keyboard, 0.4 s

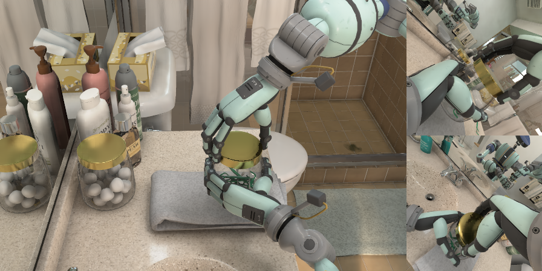R 69 496 621, -1 100 2, -93 0 -36, 80, tips 15 0 124, 21 94 125, 4 96 125, -13 90 122. L 72 549 644, -2 -1 100, 100 0 2, 88, tips 16 2 124, 21 -105 120, 4 -99 127, -12 -105 121. Camera 688, 0 60 80, 100 -1 0

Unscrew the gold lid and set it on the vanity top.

R> d2 w2 i1 q34 x15 L> x15
